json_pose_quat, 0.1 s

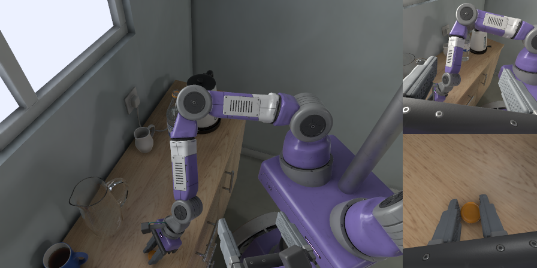R 556 -128 20, 61 5 -79, 9 -100 0, 30. L 384 82 494, -19 -93 -31, -96 24 -13, 94. Camera 548 234 951, -28 -61 -74, -91 42 0
{"right": {"position": [0.556, -0.128, 0.020], "rotation": [0.013, -0.946, -0.042, -0.321], "gripper": 0.030}, "left": {"position": [0.384, 0.082, 0.494], "rotation": [0.426, 0.469, -0.661, 0.402], "gripper": 0.094}}

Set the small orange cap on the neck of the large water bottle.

{"right": {"position": [0.554, -0.136, 0.039], "rotation": [0.010, -0.947, -0.032, -0.321], "gripper": 0.000}, "left": {"position": [0.376, 0.071, 0.473], "rotation": [0.428, 0.472, -0.654, 0.408]}}
